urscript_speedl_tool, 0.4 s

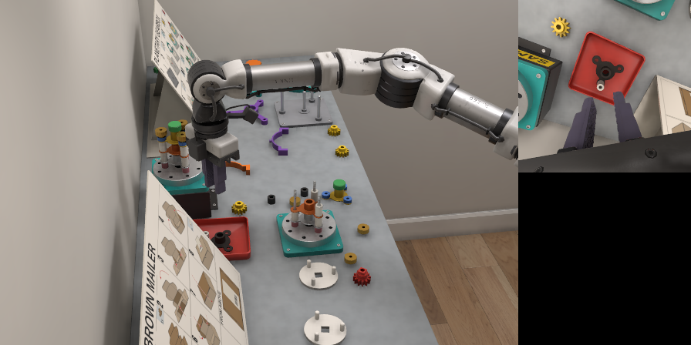R -108 789 1158, 1 100 0, 65 0 -76, 23. Base. Camera 1740, -1 55 83, 100 3 0

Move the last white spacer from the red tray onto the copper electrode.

speedl(in_tool([-0.052, -0.023, 0.128, 0.02, 0.00, 0.24]), a=5)
rq_move(202)
set_base([0.000, 0.000, 0.000])
